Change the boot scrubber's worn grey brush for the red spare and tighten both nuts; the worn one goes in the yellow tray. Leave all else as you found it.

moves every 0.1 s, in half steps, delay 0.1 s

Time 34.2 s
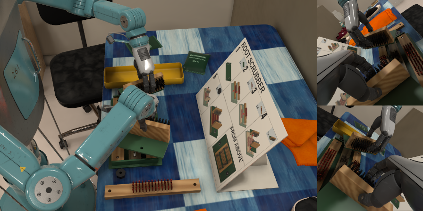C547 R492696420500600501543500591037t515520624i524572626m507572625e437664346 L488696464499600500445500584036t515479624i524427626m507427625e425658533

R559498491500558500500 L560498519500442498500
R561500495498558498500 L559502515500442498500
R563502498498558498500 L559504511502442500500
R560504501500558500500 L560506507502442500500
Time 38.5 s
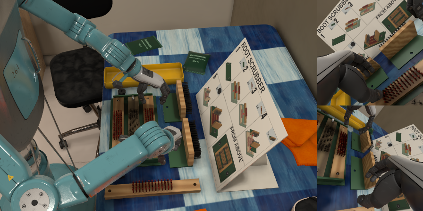C547 R502705392500600500541500591046t515517625i524577626m507577626e432661335 L488704449500600500400500492045t515484625i524423626m506423625e425672508

R458524445500438500500 L434514460
R460524447500442502500 L442514465e486516484
R469518458500454502500 L457512475
R479512473500468500500 L472508483
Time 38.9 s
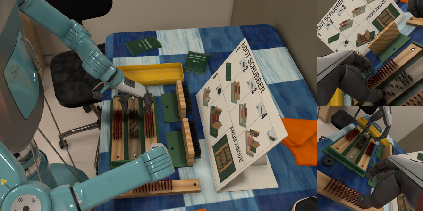C547 R494709382500600501501499600046t515517625i524577626m507577626e431659332 L476707442500600500400500492045t515484625i524423626m506423625e421676505

R488506486500484500500 L487504490
L494502497
hold
hold
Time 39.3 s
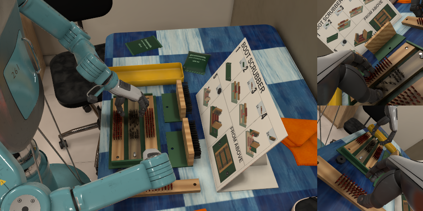C547 R492710380500600501494499600046t515517625i524577626m507577626e431659332 L474708441500600500400500493045t515484625i524423626m506423625e421676504

R498520502498498502500t500501500i500498500m500499500 L502520500t501496500i500504500m500503500
R498538502 L502538500i500503499m500502499
R498542502 L502544502t501491499i500505499m500504499
R500536502498500500500t500501500 L502536502t500498500i500502500m500501500
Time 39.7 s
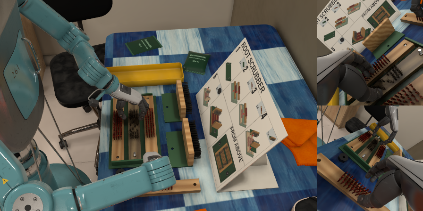C547 R492716380499600500493500600044t515517625i524576626m507576626e431661334 L474714441500600500400500492037t515479624i524427625m506426625e419678505

R500530500 L500532500t500494499i500504500m500503500
R500526500 L500526500t500502500i500499500m500500501
R498516500 L498514500i500499500
hold
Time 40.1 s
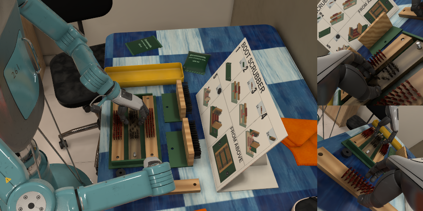C547 R492721380499600499493501600043t515518625i524575626m507576626e431662336 L474719441500600500400500493034t515477624i524428625m506428625e417679505

L500504500m500499500
hold
Rt500503500i500495500m500496500 L500504500t500498500i500502500m500502500
Rt500509500i500493500m500491500 Lt500496500i500504500m500504500
Rt500510500i500493500m500494500 Lt500496500i500505500
